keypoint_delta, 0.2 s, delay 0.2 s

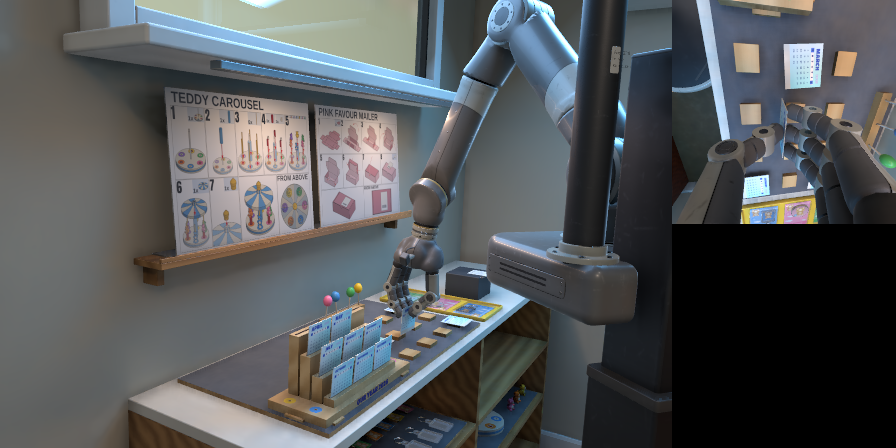R 186 386 1310, -13 99 9, -82 -15 55, 0, tips 0 -12 175, 30 10 178, 0 9 178, -30 8 178. Base. Camera 478, 0 14 99, 100 -3 0

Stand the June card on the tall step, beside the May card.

R496489494499500500499500500t500507497i500497499m500497499r500497499 B500500500
